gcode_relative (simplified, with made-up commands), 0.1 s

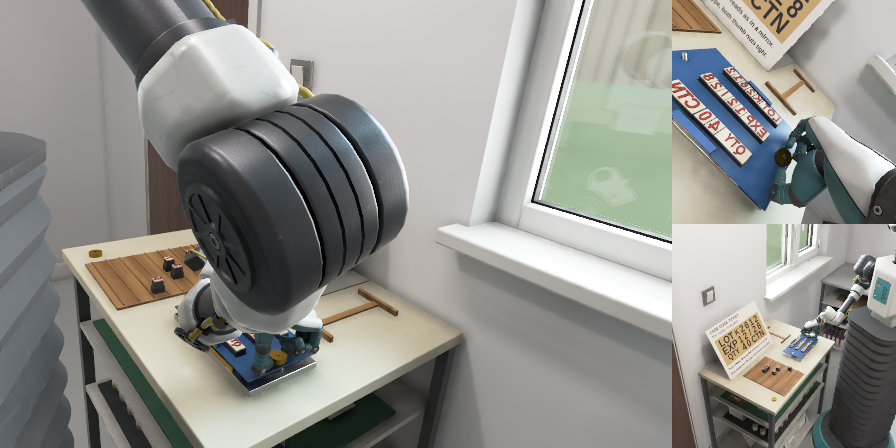R 140 -426 25, 0 0 -100, 66 -75 0, 20, tips 17 22 107, 17 71 107, 6 43 74, -10 40 66, -22 39 59. Base. Camera -436 -324 458, 91 -26 -33, -24 -97 11

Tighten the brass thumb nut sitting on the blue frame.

G91 G1 X0.0 Y0.3 Z-0.1 A0.0 B0.0 C3.2 S20.3
